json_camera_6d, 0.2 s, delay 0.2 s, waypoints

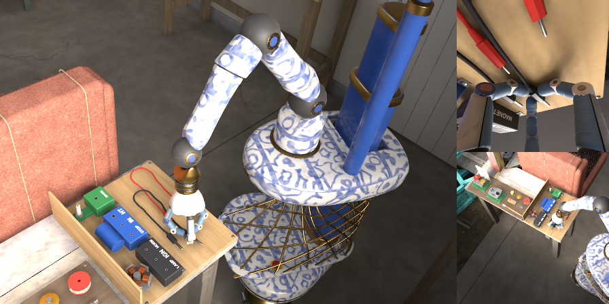R -108 223 1277, -3 88 47, 97 14 -20, 15, tips 0 -15 131, 15 9 131, -14 5 131. Camera 1787, 11 -71 -70
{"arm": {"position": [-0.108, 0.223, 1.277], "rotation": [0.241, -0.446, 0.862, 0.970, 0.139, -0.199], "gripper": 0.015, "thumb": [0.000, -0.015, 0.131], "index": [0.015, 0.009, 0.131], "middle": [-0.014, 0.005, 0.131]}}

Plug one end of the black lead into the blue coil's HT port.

{"arm": {"position": [-0.108, 0.214, 1.269], "rotation": [0.241, -0.444, 0.863, 0.970, 0.139, -0.199], "gripper": 0.000, "thumb": [0.000, -0.014, 0.130], "index": [0.011, 0.006, 0.129], "middle": [-0.009, 0.007, 0.129]}}
